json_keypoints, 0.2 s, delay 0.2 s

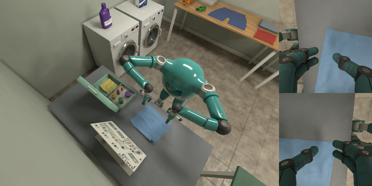R 378 -132 884, -1 1 -100, -100 1 1, 28, tips 0 -23 145, 12 22 146, -12 22 147. L 384 124 886, 0 1 -100, 100 -2 0, 28, tips 0 23 145, 12 -22 147, -12 -22 147. Base. Camera 875 124 1967, -42 -29 -86, -63 78 5
{"right": {"points": [378.3, -132.6, 1004.3, 401.7, -132.1, 884.2, 353.7, -131.8, 884.5], "thumb": [0.0, -23.2, 145.3], "index": [11.5, 22.0, 146.4], "middle": [-11.5, 21.9, 146.7]}, "left": {"points": [383.7, 123.1, 1006.3, 408.4, 124.1, 886.4, 360.0, 124.9, 886.3], "thumb": [0.0, 23.4, 145.4], "index": [11.5, -22.3, 146.7], "middle": [-11.5, -21.8, 146.6]}, "base": [0.0, 0.0, 0.000]}

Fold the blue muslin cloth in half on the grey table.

{"right": {"points": [376.9, -115.1, 977.6, 398.7, -116.4, 857.1, 350.1, -113.1, 858.1], "thumb": [0.0, -23.3, 145.7], "index": [11.5, 22.2, 146.7], "middle": [-11.5, 22.0, 146.3]}, "left": {"points": [396.9, 137.6, 980.6, 420.3, 136.7, 860.4, 371.8, 140.7, 860.8], "index": [11.5, -22.3, 146.9], "middle": [-11.5, -22.3, 146.9]}, "base": [0.0, -0.1, 0.000]}
